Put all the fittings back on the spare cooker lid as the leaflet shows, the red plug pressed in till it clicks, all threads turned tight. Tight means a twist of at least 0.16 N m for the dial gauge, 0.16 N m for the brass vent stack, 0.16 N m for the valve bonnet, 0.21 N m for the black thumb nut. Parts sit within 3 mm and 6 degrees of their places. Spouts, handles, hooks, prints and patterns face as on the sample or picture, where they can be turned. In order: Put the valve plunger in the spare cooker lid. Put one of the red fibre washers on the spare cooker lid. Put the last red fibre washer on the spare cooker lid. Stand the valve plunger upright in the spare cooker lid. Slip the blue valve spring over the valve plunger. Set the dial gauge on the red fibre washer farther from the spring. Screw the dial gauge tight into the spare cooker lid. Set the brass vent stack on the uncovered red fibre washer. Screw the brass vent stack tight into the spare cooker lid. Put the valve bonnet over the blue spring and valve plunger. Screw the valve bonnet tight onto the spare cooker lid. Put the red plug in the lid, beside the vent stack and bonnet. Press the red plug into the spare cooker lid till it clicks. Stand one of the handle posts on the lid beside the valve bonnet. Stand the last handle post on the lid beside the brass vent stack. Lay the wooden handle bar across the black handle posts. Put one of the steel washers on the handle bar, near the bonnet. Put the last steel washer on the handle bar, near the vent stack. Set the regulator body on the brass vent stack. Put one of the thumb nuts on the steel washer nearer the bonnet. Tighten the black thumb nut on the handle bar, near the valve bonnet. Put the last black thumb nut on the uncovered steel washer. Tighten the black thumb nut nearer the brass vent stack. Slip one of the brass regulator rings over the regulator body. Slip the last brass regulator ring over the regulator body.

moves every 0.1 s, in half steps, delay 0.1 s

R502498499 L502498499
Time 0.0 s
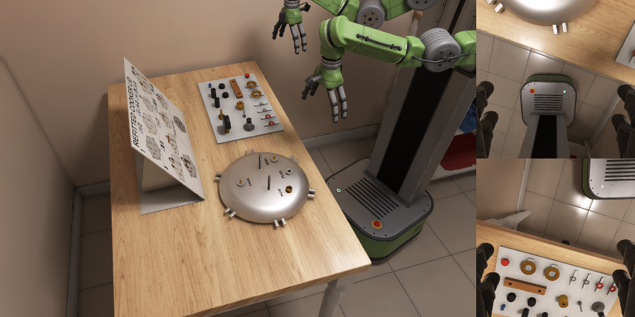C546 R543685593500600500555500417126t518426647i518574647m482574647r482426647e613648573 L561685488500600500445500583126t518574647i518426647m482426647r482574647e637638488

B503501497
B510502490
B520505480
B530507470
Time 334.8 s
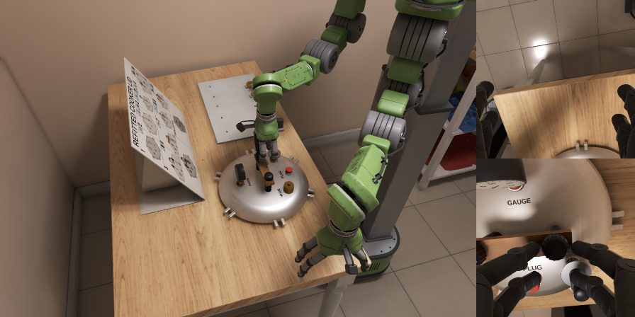C546 R513711460500600500482500598033t518476646i518525646m482524646r482476646e561658520 L547698354500600501400500492126t518574647i518426647m482426647r482574647e583655420

Rt500507498i500490497m500490497r500510497
Rt500516493i500476490m500477490r500524490
Rt500526486i500463478m500467480r500534480
Rt500529485i500460476m500469481r500531481
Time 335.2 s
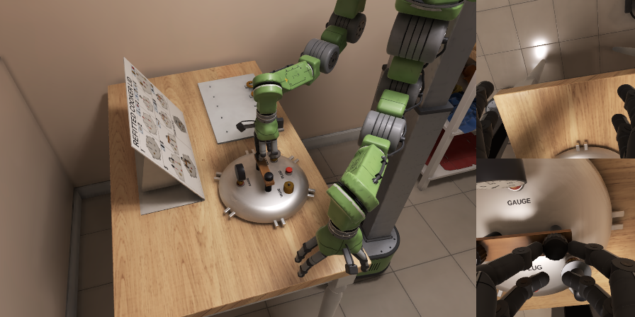C546 R513711460500600500482500598022t518481646i518519646m482507641r482493641e561658520 L547698354500600501400500492126t518574647i518426647m482426647r482574647e583655420

R502498498498524500500t500530484i500459475m500474484r500526484
R503498491498566500500i500459476
R500498488500594500500
R498498486500602500500
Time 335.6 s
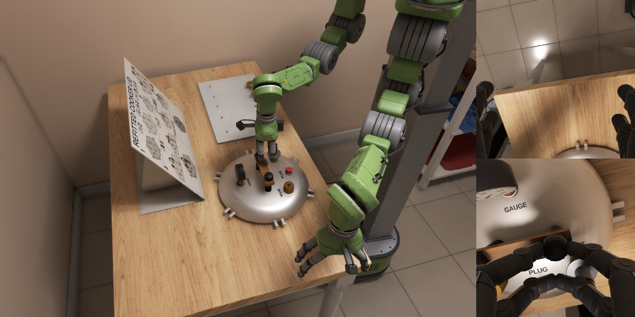C546 R513711458500600500515500599020t518482645i518518645m482505640r482495641e560660518 L547698354500600501400500492126t518574647i518426647m482426647r482574647e583655420

R494498489500604500500
R492498491500604500500
R490498492500604502500
R489498494500604502500
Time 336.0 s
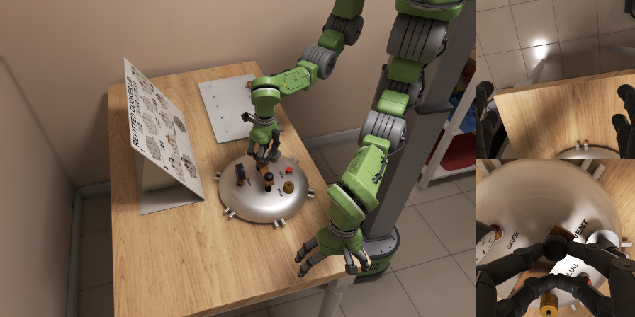C546 R511711455500600500580500560020t518482645i518518645m482505641r482495641e558663515 L547698354500600501400500492126t518574647i518426647m482426647r482574647e583655420

R487498498498604500500
R486498502498604500500
R487498504500606500500
R487498506500604500500
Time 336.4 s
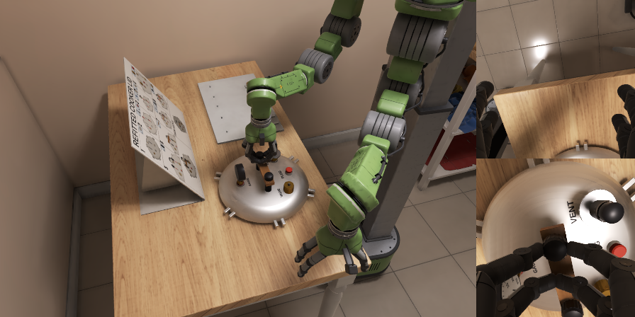C546 R508711455500600500599500486020t518482645i518518645m482505641r482495641e556665514 L547698354500600501400500493126t518574647i518426647m482426647r482574647e583655420

R488498510500604500500
R490498514500604500500
R492498514500594500500
R496498513500578500500
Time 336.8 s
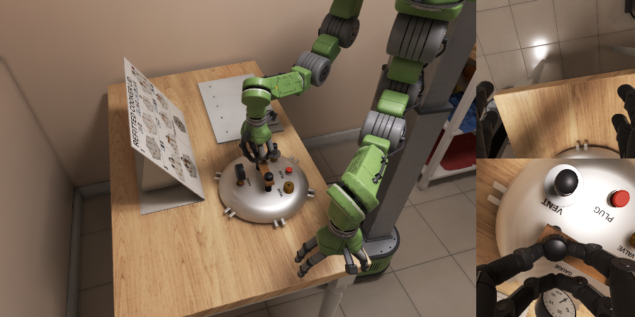C546 R505711456500600500560500420020t518482645i518518645m482505641r482495641e554667514 L547698354500600501400500492126t518574647i518426647m482426647r482574647e583655420

R498498513500566500500
R500498512500560500500
R500498510500558500500
R502498510500556500500
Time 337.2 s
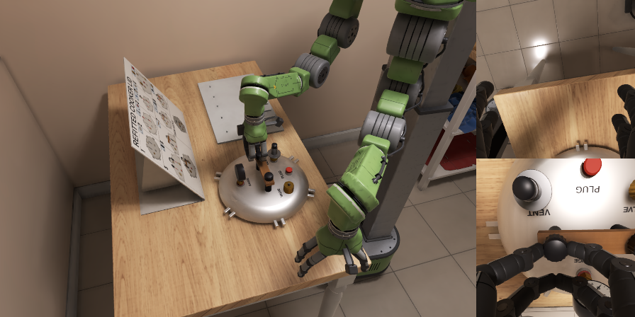C546 R504711458500600500515500401020t517482645i518518645m482505641r482495641e554669515 L547698354500600501400500492126t518574647i518426647m482426647r482574647e583655420

R502496512500554500500
R504498509500552500500
R504498509500550500500
R504496509500548500500
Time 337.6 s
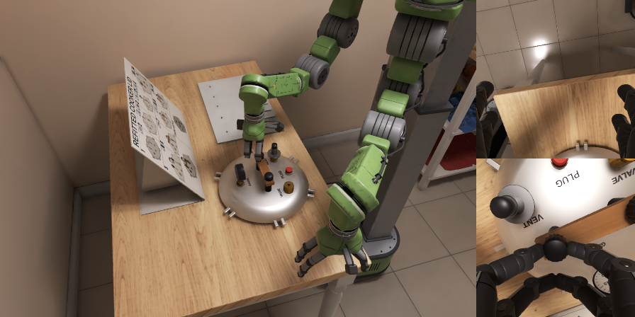C546 R504711460500600500475500403019t517483645i518518645m482505641r482495641e554671516 L547698354500600501400500492126t518574647i518426647m482426647r482574647e583655420

R503496508500538500500
R503496506500526500500t502529485i499459476
R503496506500516500500i499459476
R503496504500514500500i498459476
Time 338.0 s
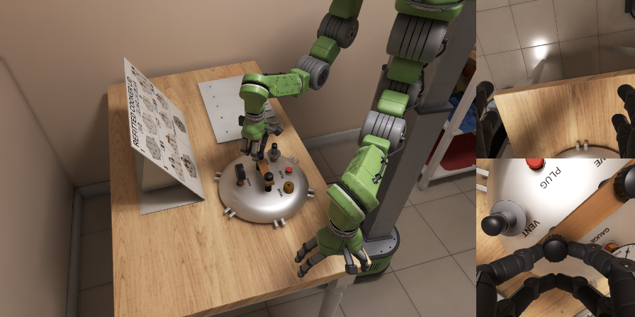C546 R505711461500600500453500412019t517483645i518518645m482505641r482495641e554672516 L547698354500600501400500492126t518574647i518426647m482426647r482574647e583655420

R503496504500514500500i498459475
R503496504500514500500i498459476
R502498502500500500500i498459475
Ri498459475
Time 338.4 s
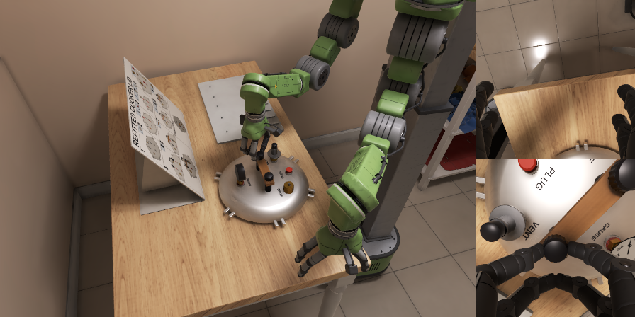C546 R505711462500600500446500416019t517483645i518518645m482505641r482495641e555672516 L547698354500600501400500492126t518574647i518426647m482426647r482574647e583655420

Ri498459476
Ri498459475
Ri498459475
Ri498459475
R503496504500512500500i497459475
R503494506498524500500i497459475
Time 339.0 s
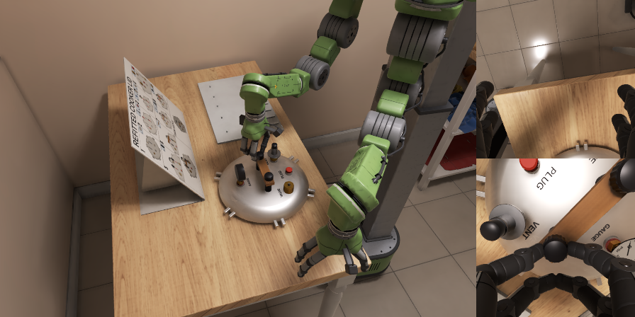C546 R505711461500600500448500414019t517483645i518518645m482505641r482495641e555672516 L547698354500600501400500493126t518574647i518426647m482426647r482574647e583655420

R503494506498522500500i497459475
Ri497459475
Ri497459475
Ri497459475
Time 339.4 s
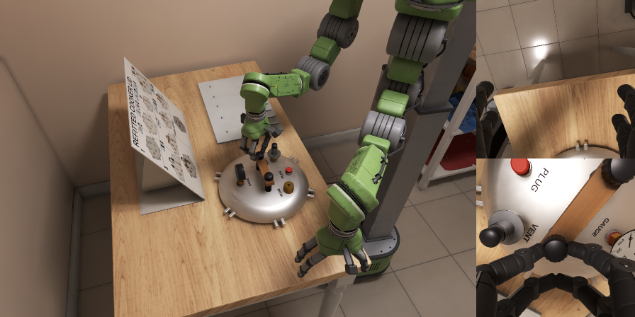C546 R505711462500600500440500420019t517483645i518518645m482505641r482495641e555673517 L547698354500600501400500492126t518574647i518426647m482426647r482574647e583655420

Ri497459475
Ri497459475
Ri497459475
R500492502i497459475
Ri496459475
Ri496459475
Rt502529485i496459475
Ri496459475
Rt501518492i497473488m500484491r500516491
R501490504t500503499i499495499m500497499r500503499
Rt500499500i500501500m500501500r500499500
R502492502t500499500m500501500r500499500
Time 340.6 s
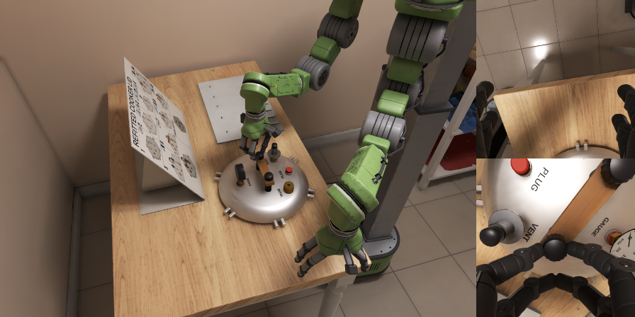C546 R505711462499600500439499420022t517481646i518519647m482506641r482494642e555672517 L547698354500600501400500493126t518574647i518426647m482426647r482574647e583655420

R503488504500502498500t500499499i500501499m500501499r500499499
R503476506t500499500i500502500m500502500r500498500
R500468520t500493500i500508500m500512502r500488502
R492470558t501491501i500509501m500518504r500482504
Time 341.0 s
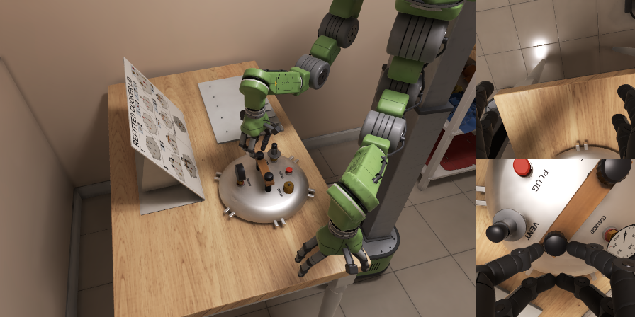C546 R505707463500600499439500421025t517479646i518521646m482508641r482491642e554670517 L547698354500600501400500492126t518574647i518426647m482426647r482574647e583655420

R484482594500494500500m500518504r500483504
R475496614500486500500i500505500m500513503r500488503
R472508619502478500500r500493502
R472514619502470500500i500501500m500504501r500496501
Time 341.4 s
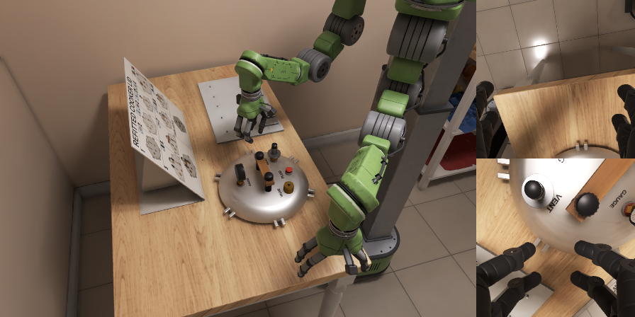C546 R501704483500600499444499417042t518471647i518529646m482527646r482473646e557670529 L547698354500600501400500492126t518574647i518426647m482426647r482574647e583655420

R478518620502464500500t500499500
R487520620502462500500
R495522621502462500500
R503524623502464502500
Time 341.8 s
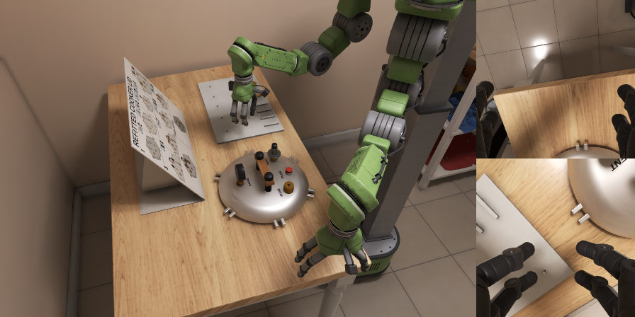C546 R496707505500600499465499406044t518470647i518530647m482529646r482471647e561671538 L547698354500600501400500492126t518574647i518426647m482426647r482574647e583655420

R513526622502464502500
R521526620502462500500
R525526619502462500500
R531528616502462500500
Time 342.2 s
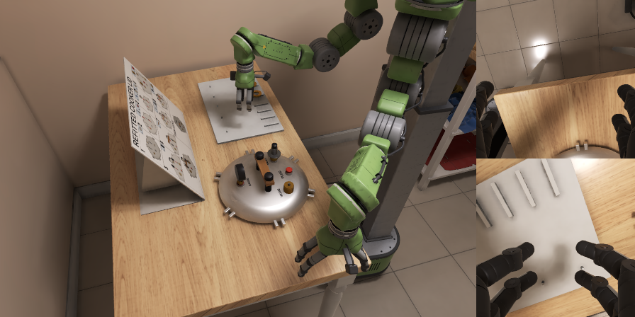C546 R499713534500600499495499400044t518470647i518530647m482529646r482471647e573673549 L547698354500600501400500492126t518574647i518426647m482426647r482574647e583655420

R535530616502464500500
R535532616502468500500
R534536612502474500500
R530538602502484500500
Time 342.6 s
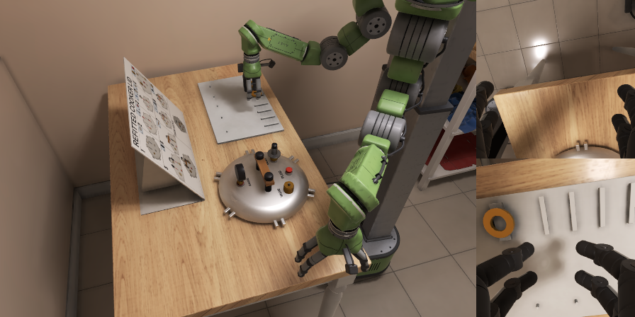C546 R506719559500600499520499402044t518470647i518530647m482529646r482471647e581675551 L547698354500600501400500492126t518574647i518426647m482426647r482574647e583655420

R523538585502492500500
R514538558
R508530533
R504514513
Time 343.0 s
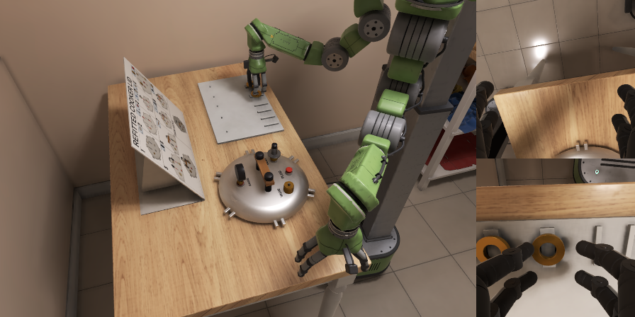C546 R510727574501600499526499403044t518470647i518530647m482529646r482471647e582677551 L547698354500600501400500492126t518574647i518426647m482426647r482574647e583655419

R503504504
Re508460497
Re508458497
Re508458497
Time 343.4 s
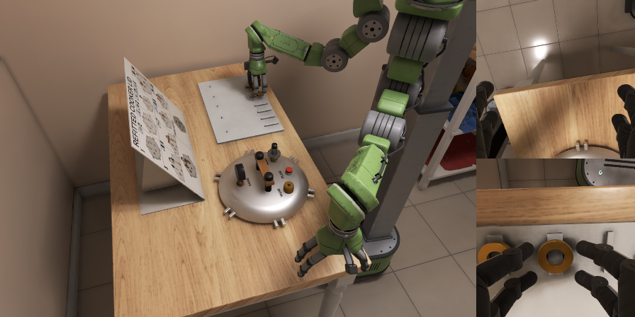C546 R510728575501600500526500403044t518470647i518530647m482529646r482471647e582677551 L547698354500600501400500492126t518574647i518426647m482426647r482574647e583655420

Re508458497
R500502502
R500504500
Re508460497
R502500502
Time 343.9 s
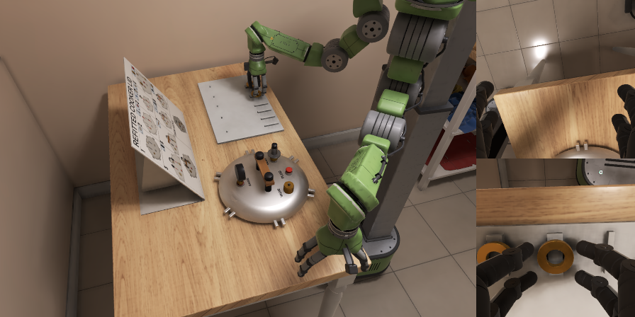C546 R510729575501600500526500403044t518470647i518530647m482529646r482471647e582677551 L547698354500600501400500492126t518574647i518426647m482426647r482574647e583655420

Re508458497
Re508458497
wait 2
R500510500500500502500
R498520500
R498522500
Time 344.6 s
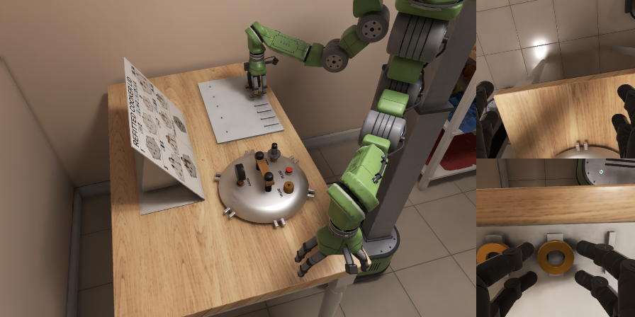C546 R510731575500600500526500403044t518470647i518530647m482529646r482471647e583678551 L547698354500600501400500492126t518574647i518426647m482426647r482574647e583655420

R500518502
R502510502
hold
hold
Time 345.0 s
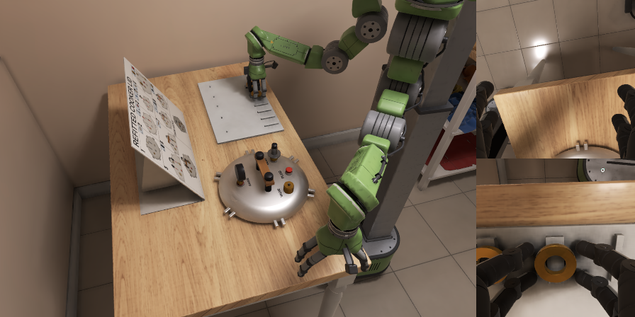C546 R510734575500600500526500403044t518470647i518530647m482529646r482471647e583679551 L547698354500600501400500492126t518574647i518426647m482426647r482574647e583655420

Rt500506500i500495500m500495500r500505500
Rt500511500i500490500m500490500
Rt500505500i500495500m500496500r500505500
Rt500505500i500495500m500496500r500505500
Rt501500500i500499500m500501500r500505500
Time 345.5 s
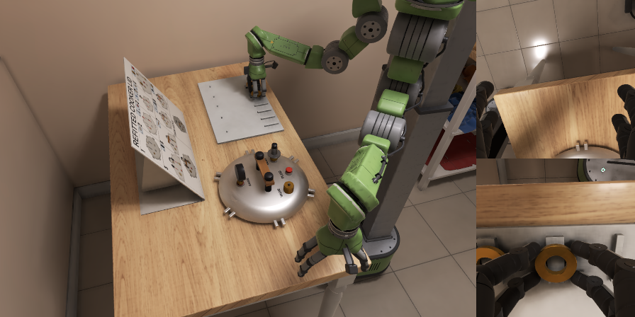C546 R510734575500600500526500403030t518477647i518523647m482523646r482475647e583679551 L547698354500600501400500492126t518574647i518426647m482426647r482574647e583655420

Rt500502499i500498499m500498499r500502499
Rt500505498i500492498m500493498r500506498
Rt500508497i500488496m500488496r500509496
Rm500489497r500509497
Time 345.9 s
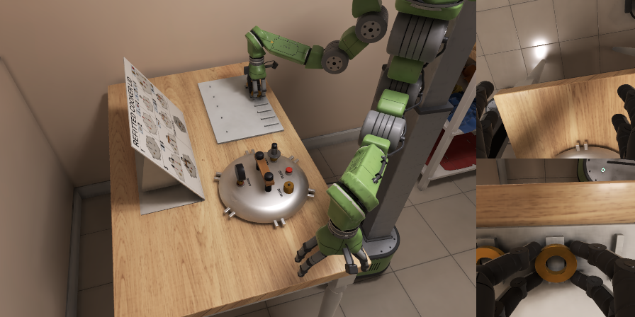C546 R510734575500600500526500403028t518478646i518522646m482522646r482478646e583679551 L547698354500600501400500492126t518574647i518426647m482426647r482574647e583655420

Rt500507498i500490497
Rm500491498
hold
hold
R502484489
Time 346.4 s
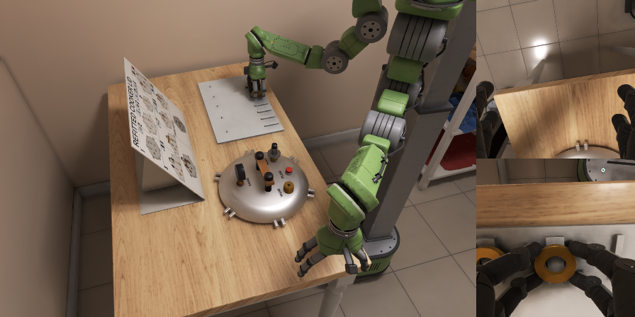C546 R510734575500600500526500403027t519479646i518522646m482522646r482478646e583679551 L547698354500600501400500492126t518574647i518426647m482426647r482574647e583655420

R502466475
R500454445
R500452417
R500454396t500508497i500488496m500488496r500511497
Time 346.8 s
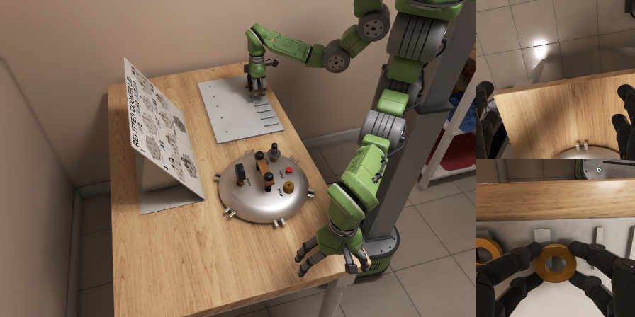C546 R510726566500600500526501403027t519479646i518522646m482522646r482478646e585677551 L547698354500600500400500492126t518574647i518426647m482426647r482574647e583655420

R498456387t500509497i500486496m500487496r500512496
R496458383t500510497i500486495m500486495r500513496
R500464382
R503466382
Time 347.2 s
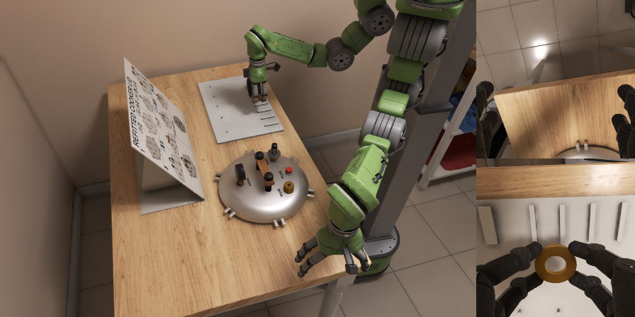C546 R509717542499600501526501403026t519479646i518521646m482521646r482478646e583674550 L547698354500600500400500492126t518574647i518426647m482426647r482574647e583655420

R505466381m500487496e471480485 Le500502500
R511468380
R518468381
R522470382
